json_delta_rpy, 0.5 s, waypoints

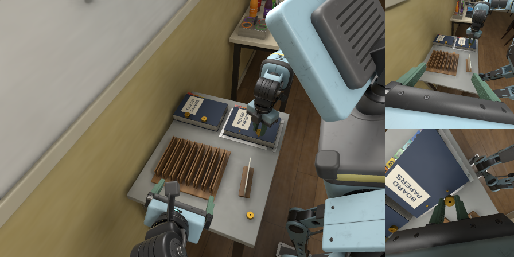R 331 -214 83, 0 1 -100, -89 45 1, 24. L 437 249 333, 16 -83 -54, -98 -6 -20, 110. Base. Camera 282 510 900, 28 -60 -75, -93 -36 -6

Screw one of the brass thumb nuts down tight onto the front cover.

{"right": {"position": {"x": -1.6, "y": -11.0, "z": -28.8}, "rotation": {"roll": -0.2, "pitch": -0.4, "yaw": -0.8}, "grip": 0.18}, "left": {"position": {"x": 0.1, "y": 0.0, "z": -0.1}}, "base": {"forward": 0.0, "left": 0.2, "turn_left": 0.0}}
